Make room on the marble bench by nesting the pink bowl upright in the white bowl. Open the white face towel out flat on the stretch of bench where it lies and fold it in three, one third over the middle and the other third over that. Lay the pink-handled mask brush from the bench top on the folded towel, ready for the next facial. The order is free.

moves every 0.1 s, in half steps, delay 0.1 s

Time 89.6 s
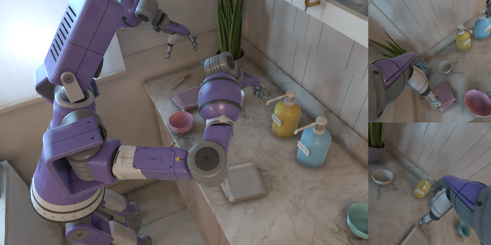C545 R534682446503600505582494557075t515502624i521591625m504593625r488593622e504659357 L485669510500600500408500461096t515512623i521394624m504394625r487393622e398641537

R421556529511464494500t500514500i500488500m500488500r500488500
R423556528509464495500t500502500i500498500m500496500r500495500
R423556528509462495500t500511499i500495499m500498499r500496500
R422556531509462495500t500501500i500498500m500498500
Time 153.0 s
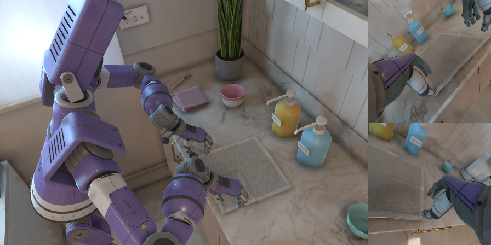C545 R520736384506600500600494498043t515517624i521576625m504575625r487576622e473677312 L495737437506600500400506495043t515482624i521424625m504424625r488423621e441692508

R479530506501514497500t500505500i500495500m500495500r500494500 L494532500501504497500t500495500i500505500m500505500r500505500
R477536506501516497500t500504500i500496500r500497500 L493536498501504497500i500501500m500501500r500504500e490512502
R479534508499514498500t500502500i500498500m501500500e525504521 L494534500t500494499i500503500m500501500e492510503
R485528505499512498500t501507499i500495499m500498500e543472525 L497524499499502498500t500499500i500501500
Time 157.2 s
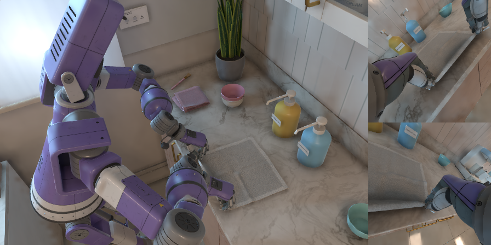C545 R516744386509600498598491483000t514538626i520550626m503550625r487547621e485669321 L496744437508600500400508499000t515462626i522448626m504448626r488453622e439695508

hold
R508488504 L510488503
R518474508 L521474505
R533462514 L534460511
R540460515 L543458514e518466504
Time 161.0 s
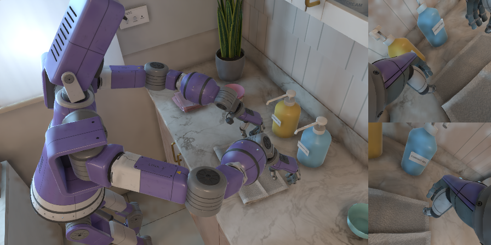C545 R570741406497600499600503503030t515524624i521569625m504569625r487569622e501667350 L551740458496600499400496493029t515475624i521431626m504431625r487431621e459681486

hold
hold
R500500500499500498500
L501502502
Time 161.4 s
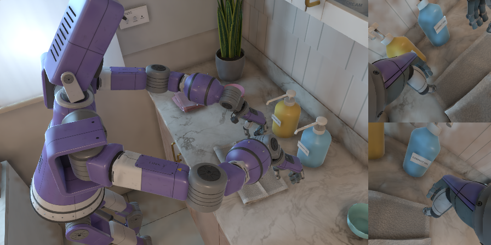C545 R571741407496600500600504505030t515524624i521569625m504569625r487569622e502667351 L552741459496600499400496492029t515475624i521431626m504431625r487431621e460681485

R500502500
hold
hold
R500510500 L500510500
R497520499 L500520500
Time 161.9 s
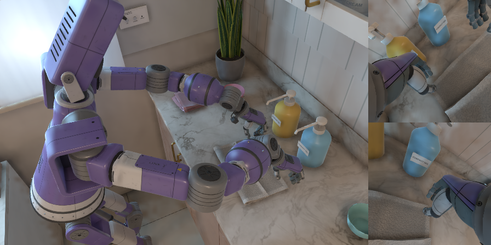C545 R572742407496600500600504505030t515524624i521569625m504569625r487569622e502668351 L552741459496600499400496492029t515475624i521431626m504431625r487431621e460681484

R497528499 L500528500
R497528499 L501528502
R498524501 L501526502
R500518500 L500518500
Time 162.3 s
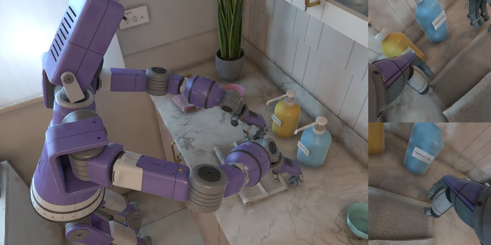C545 R571747407496600500600504505030t515524624i521569625m504569625r487569622e501670352 L552746459496600499400496492029t515475624i521431626m504431625r487431621e460683482

R500512500 L500512500
R500508500 L500508500
R501504502
hold
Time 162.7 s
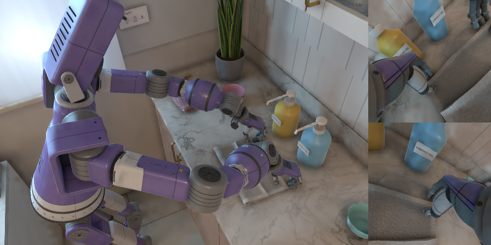C545 R571749407496600500600504505030t515524624i521569625m504569625r487569622e501671353 L552748459496600499400496492029t515475624i521431626m504431625r487431621e460684481

L500502500
Rt500501501
Ri499500501 L500502500
hold
Rt501505500i500496500m500496500r500495500 Lt500495500i500506500m500505500r500505500
Rt501507500i500494500
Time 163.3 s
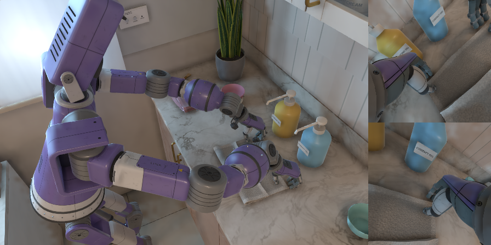C545 R571748407496600500600504505028t514525625i521568626m504568625r487568622e501671353 L552749459496600499400496492027t515474624i521432626m504432625r487432621e460684481

Ri500493499m500496500r500495500 Lt500495500i500506500m500505500r500505500
Rt500507499i500494499m500496500r500495500 Lt500495500i500506500m500505500r500505500
Rt500507499i500495500m500496500r500495500 Lt500495500i500506500m500505500r500505500
Rt500507499m500495500r500495500 Lt500495500i500507500m500505500r500505500
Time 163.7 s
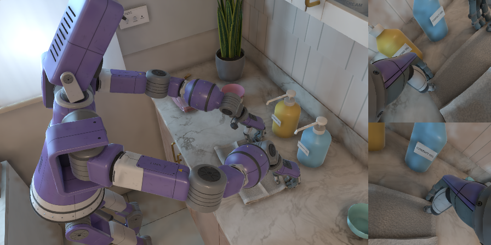C545 R571749407496600500600504505015t515531625i521560625m504563625r487561622e501671353 L552749459496600499400496492015t515469625i521440626m504439625r487439621e460684481

Ri500496500m500495500r500495500 Lt500494500i500507500m500505500r500505500
Rt500505500i500495500m500495500r500495500 Lt500494500i500507500m500505500r500505500
Rt500505500i500495500m500495500r500495500 Lt500493500i500507499m500505500r500505500
Rt500505500i500495500m500495500r500495500 Lt501493499i500508498m500505500r500505500
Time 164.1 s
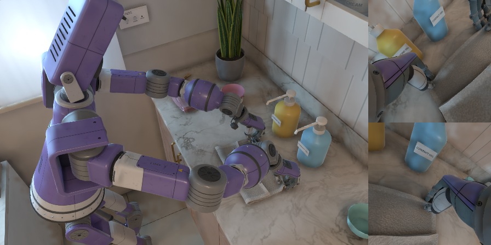C545 R571748407496600500600504505006t514535625i521555626m504556625r487555622e501671353 L552748459496600499400496492004t514465625i521447626m504445626r487445622e460684481

Rt501507500i500494500m500495500r500495500 Lt501492499m500506500r500505500
Ri500494499m500495500r500494500 Lt501496499i500504499m500506500r500505500
Rt501503499i500493498m500495500r500495500 Lt501493498i499504499m500501499r501505500
Rm500494499 Lt501487496i499508497m500503498
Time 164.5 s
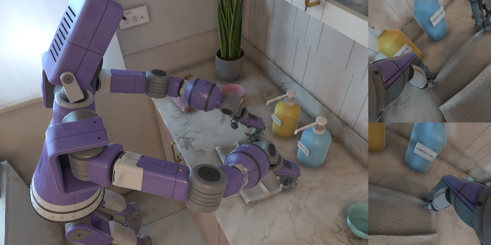C545 R571748407496600500600504505001t515536626i521552626m504552626r487548622e501671353 L552748459496600499400496492001t515465626i522449626m504449626r487452622e460684481

Rt501511497m500498498 Lt502481494i498511496m500504497
Rt501518495i499492497m500498498 Lt502479493i498513495m500505497
Rt502522493i499490496m501497497
hold
R499500498i498489496 L500498500e501490504
R494490496 L496488499e499488515
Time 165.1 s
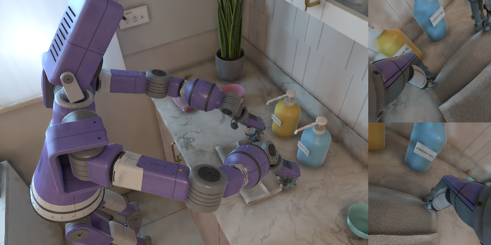C545 R571748407496600500600504505000t515537626i522552626m504552625r487547622e501671353 L552748459496600499400496492000t514464625i521449626m503450625r488454622e460684482

R492482495 L493480498
R490476495t502520493 L489476498
R493480498 L491478499
hold
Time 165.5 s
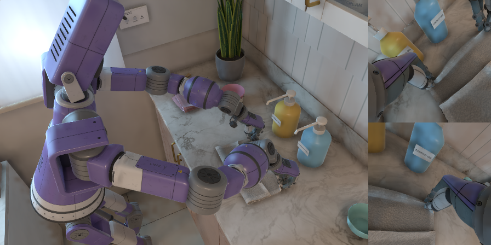C545 R569744406497600500600503505000t515537626i521552626m504552625r487547622e501669350 L550744459497600499400497492000t514464625i521449626m503449625r488454622e459682486

hold
R501500497
hold
R493492498501500497500 L495494498501500497500
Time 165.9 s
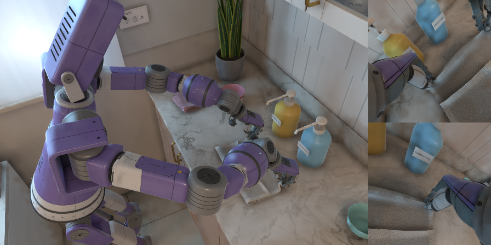C545 R569744406496600500600504505000t515537626i521552626m504552625r487547622e501669350 L550744459496600499400496492000t514464625i521449626m503449625r488454622e459682486

R484480497501500491500 L487482494502500493500
R472468493499500485500 L473468491502500487500
R460458489500500483500 L461456486500500483500
R450460486502500487500 L451458484501500485500
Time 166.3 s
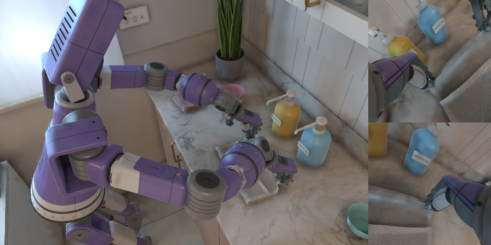C545 R566739405504600500600496505000t515537626i521552626m504552625r487547622e499666343 L547739457503600500400503492000t514464625i521449626m503449625r488454622e455681495

R444466482501500491500e480480450 L446466479500500489500m501505498
R441480479 L441480477e478498538
R439490478499500498500 L437490478499500498500e479500531
R437502478499500498500 L437500478e479506525
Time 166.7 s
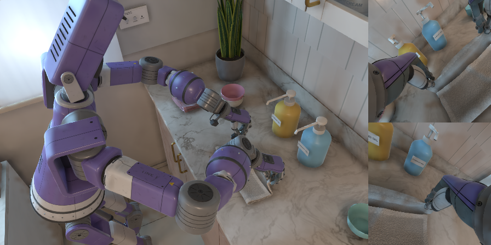C545 R554733401510600501599490505000t515537626i521552626m504552625r487547622e494663333 L536733453510599501401510492000t514464625i521449626m504449626r488454622e450681503

R437512478499500498500 L436512476499500498500e478516521
R442524481501500497500 L441524479501500497500
R447536483501500497500 L447536483501500497500
R458544485499500498500 L459542487499500498500
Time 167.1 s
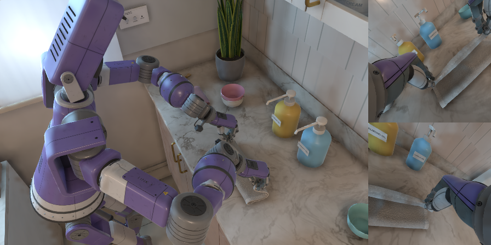C545 R542736397513599501599487505000t515537626i521552626m504552625r487547622e490666326 L523736449512599501401513492000t514463625i521449626m504449626r488454622e446686506

R475540490499500498500 L476540492499500498500
R488528496 L490528495
hold
hold
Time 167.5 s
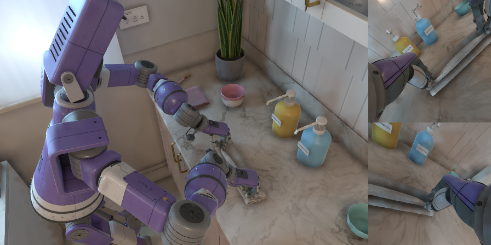C545 R537743395514599501599486505000t515537626i521552626m504552625r487547622e489668326 L519743447514599501401514492000t514463625i521449626m504449626r488454622e444690506

L498500501
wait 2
Li499512495r500499500
Rt501511496i500496498m500501499r499506501 L500498500t502488496i500505498m500498499r499493501
R497498499499500498500t501496499i500509500m499512501r500514501 Lt501503499i500490501m500487500r499483501
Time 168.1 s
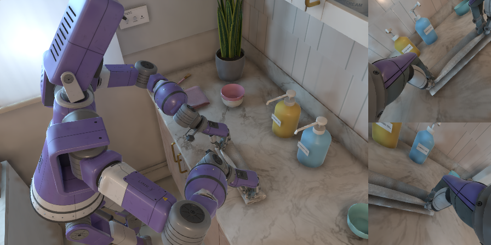C545 R537743395514599501599486505000t515537626i521553626m504552625r487547622e489668326 L518743447513599501401514492000t514464626i521449626m504449626r488453622e443690506

Rt500485499i500517499m500519500r500522500 L497498499t501513499i500483500m500482500r499477500
R497498499t501482499i500519499m500518500r500516499 L497498499t501515499i499479500m501486500r500482499
R497496499t500487500m500510500r501509499 L496496499i500483499m501490500
R489488498t500495500i500505500m500503500r500506499 L493492498t500505500i500492499m500495500
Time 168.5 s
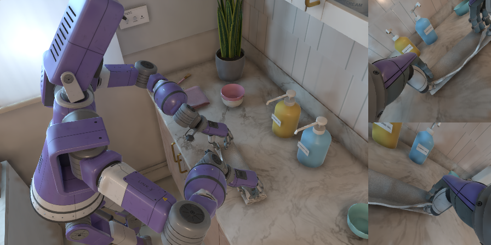C545 R537742395514599500599486505032t515524624i521570625m504571625r487568622e489668326 L518742447513599501401513492029t515476624i521432626m504432625r487430622e443690507

R481478494 L488486496i500499499
R475464490i500499500 L482478492
R476454487 L478472491
R495448470500496500500 L481468494e503484508
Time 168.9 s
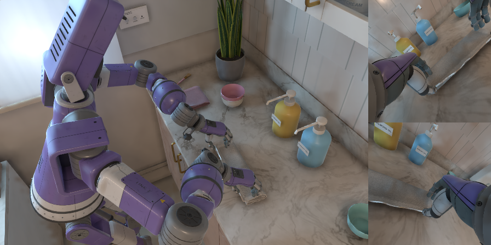C545 R533737394515599501599485505036t515521624i521572625m504572625r487573621e486666322 L515739446514599501401514492036t515479625i521428625m504428625r487428621e443689508

R516446451501490502500 L484466497e503480509
R538448429501484502500 L485464505501496502500e502480510
R550452416500482500500 L485460516501490502500e498480513
R556452407500482500500 L482458532499484504500
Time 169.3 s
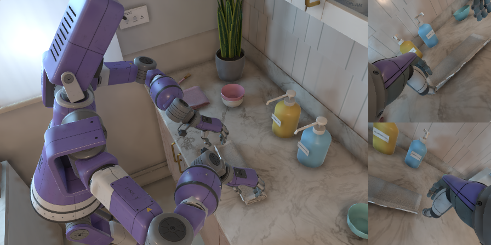C545 R537726383514599502598486513036t515521624i521572625m504572625r487573621e475660310 L512731446513599501401513490036t515479625i521428625m504428625r487428621e443685510

R553456413500482500500 L479460542498480507500
R545462426500486500500 L483466540498480507500
R534472447499490498500 L488476530499484504500
R519486472499494498500 L493488517
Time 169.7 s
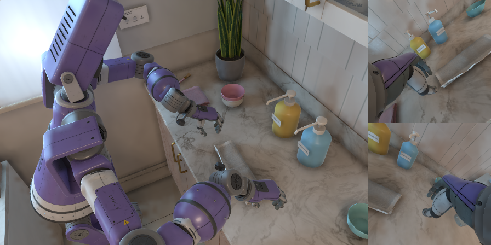C545 R547718366513599504596486523036t515521624i521572625m504572625r487573621e466659304 L508724454509600501403509477036t515479625i521428625m504428625r487428621e441682514

R507496489 L498496505501498502500
hold
hold
hold
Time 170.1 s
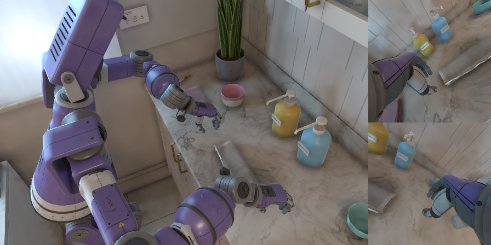C545 R549717364514599504596485525036t515521624i521572625m504572625r487573621e466659304 L507723455508600502404509475036t515479625i521428625m504428625r487428621e441681514

hold
hold
R499502503
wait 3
Lt500501500i500498501
Lt499508501i499490502m500509495r501505498
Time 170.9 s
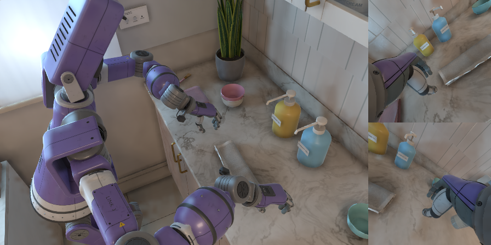C545 R548717364514599503596486525036t515521624i521572625m504572625r487573621e466659304 L507723455508600502404509475036t515479625i521428625m504428625r487428621e441681514

Lt499519501i497478501m501524477r501519487
Lt500528499i495474498m502525462r502530467
Lt501525497i496478496m503515463r502525454
Lm501503477r501510463
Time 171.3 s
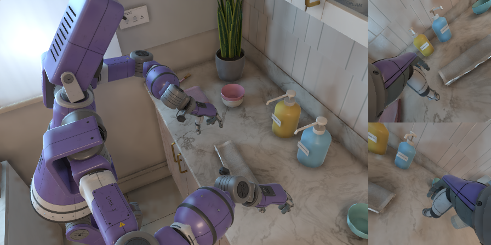C545 R549717364514599503596486525036t515521624i521572625m504572625r487573621e466659304 L507723455508600502404509475063t515506624i516400625m506455588r489459587e441681514

Lm500502490r500500482
Lm500501494r501501494
Lm500501495r501500496
L498500505500496500500t499490502i499511502m500500497
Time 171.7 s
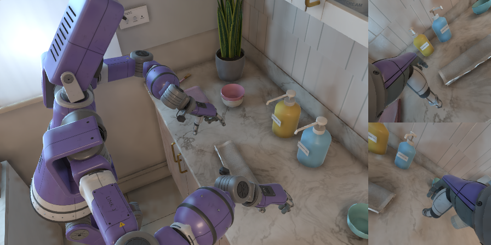C545 R549717364514599503596486525036t515521624i521572625m504572625r487573621e466659304 L507723455508600502404509475072t515512623i516395623m506456575r490460568e441681514

L493500522500488500500t499485502i499516500
L489502540500478500500t500485498i500517494
R500500500 L483504557498470501500t500488493i500514487e480498520
L480506567499464503500t500490487i501512485
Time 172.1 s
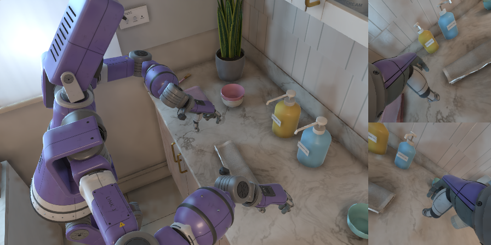C545 R549717364514599503596486525036t515521624i521572625m504572625r487573621e466659304 L505723462508600503408508462043t515494622i515417618m506456574r490460566e438682516

L477506572499460503500t501490485i501510490
L477506572499460503500t501489489i501510496
L479504571499460503500t501487494i501509499
L478504574499460503500t501490498i501505499e473498520
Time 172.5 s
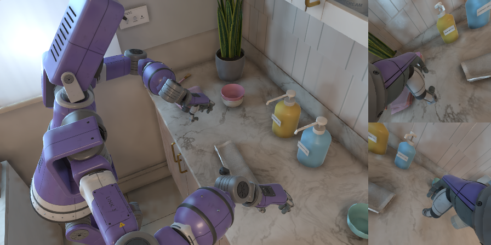C545 R549717364514599503596485525036t515521624i521572625m504572625r487573621e466659304 L500724477506600503422506437022t516480607i517430608m506456574r490460566e433683521

L479506571501462502500t501492500i500503500e475496518
L480506573501460502500t500502500i500502499m500500499e475496518
L478504574498460501500i500503500m501500500
L478506574498460501500t500499500m500500501
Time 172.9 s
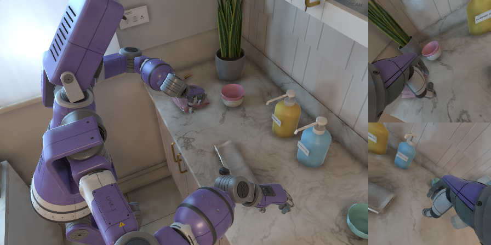C545 R549717364514599503596486525036t515521624i521572625m504572625r487573621e466659304 L496725492504600503442505418017t517477607i517433607m506457574r490460566e427682524

L478504574499460503500m500500501
L480506573499460503500t501496500
L482506573501460502500t500499499i500502499
L479512576501460502500i500501500e477496513
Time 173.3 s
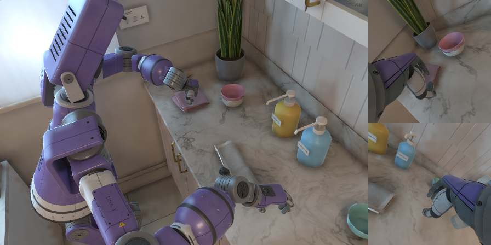C545 R549717364514599503596486525036t515521624i521572625m504572625r487573621e466659304 L491726507502600503468503405012t517473606i517435607m506457575r490460566e422683527

L476516581500460500500i500501500e475494513
L478516585500462500500t501496499i501503499m500500498r500500499e473496514
L478518587498462501500t501498500i500499500m500499500r499500500e474500511
L478518587498460501500t500500501r500500501e478500510
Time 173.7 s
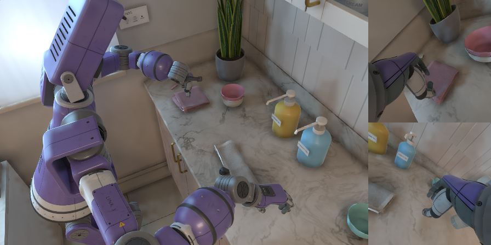C545 R549717364514599503596486525036t515521624i521572625m504572625r487573621e466659304 L486730524500600502495502400009t518471606i518437607m506457573r490460565e417682530

L476520587500460500500t500500501i499498501m500500501r500500501e481498507
L476522587500460500500
L478520587499460498500
L477522589499460498500
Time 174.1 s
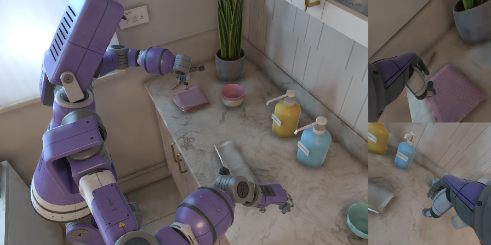C545 R549717364514599503596486525036t515521624i521572625m504572625r487573621e466658304 L481735544500600501527501404010t518471607i517435608m506456574r490460566e414682531

L477520589500460500500
L476520587500460500500
L478520585500462500500
L479518582500464500500e519494495
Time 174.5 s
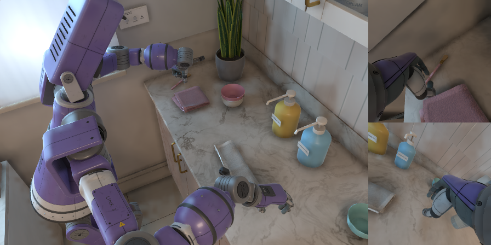C545 R549717364514599503596486525036t515521624i521572625m504572625r487573621e466658304 L477738560500600500550500414010t518471607i517435608m506456574r490460566e415683530

L483514566500470500500
L489510546499478498500
L495506521
L498502507
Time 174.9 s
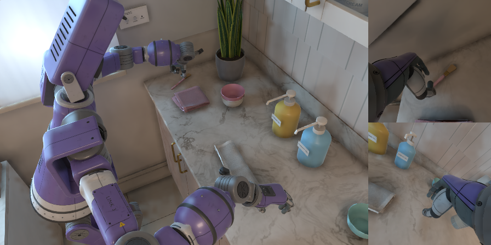C545 R549717364514599503596486525036t515521624i521572625m504572625r487573621e466659304 L474741570500600499563499423010t518471607i517435608m506456574r490460566e418682529

hold
hold
L501512502
L499524503
L498536501
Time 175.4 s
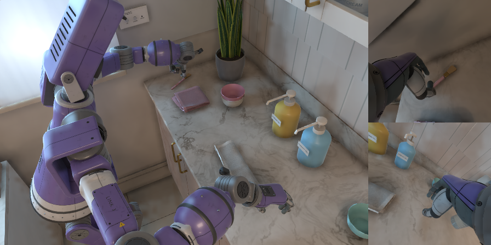C545 R549717364514599503596486525036t515521624i521572625m504572625r487573621e466659304 L474742571500600499563499423010t518471607i517435608m506456574r490460566e419683528

L498540501
L500536500
L500528500
L500520500
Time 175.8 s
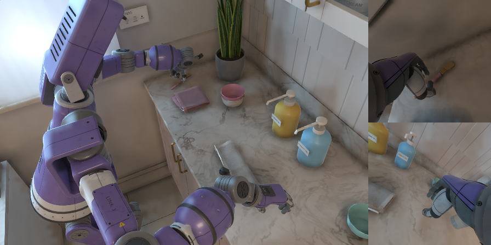C545 R549717364514599503596486525036t515521624i521572625m504572625r487573621e466659304 L474750571500600499563499422010t518471607i517435608m506456574r490460566e420686527

L500514500
L502508499
hold
L500500500
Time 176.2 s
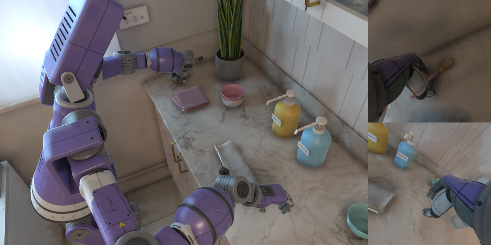C545 R549717364514599503596486525036t515521624i521572625m504572625r487573621e466659304 L474752571500600500563499422010t518471607i517435608m506456574r490460566e421687526

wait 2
L500502500
L500506500
L500506500
L500506500
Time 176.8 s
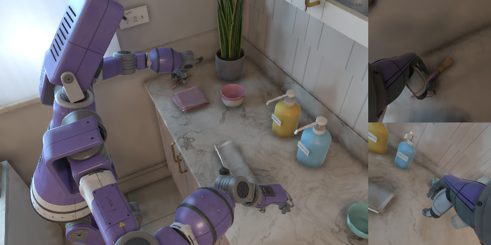C545 R549717364514599503596486525036t515521624i521572625m504572625r487573621e466659304 L474753571500600500563499422010t518471607i517435608m506456574r490460566e421687526

L500506500
L500506500
L500500500
hold
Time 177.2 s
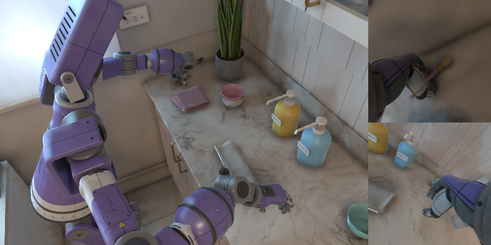C545 R549717364514599503596486525036t515521624i521572625m504572625r487573621e466659304 L474753571500600500563500422010t518471607i517435608m506456574r490460566e421687526

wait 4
Lt500499500i500501500
Lt500495500i501505500
hold
Li501505500
Li500505500
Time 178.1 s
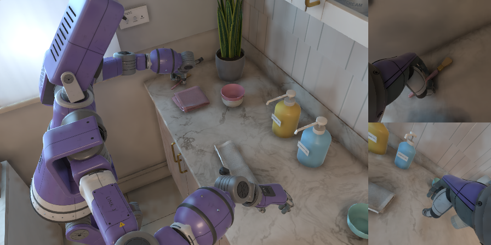C545 R549717364514599503596486525036t515521624i521572625m504572625r487573621e466659304 L474753571500600500563500422003t518466607i518440608m506456574r490460566e421687526

Lt500499500i500505500
Lt500498500i500505500
L500502500t500500499i500501499
Lt501498498i501502498m500500497r500500497
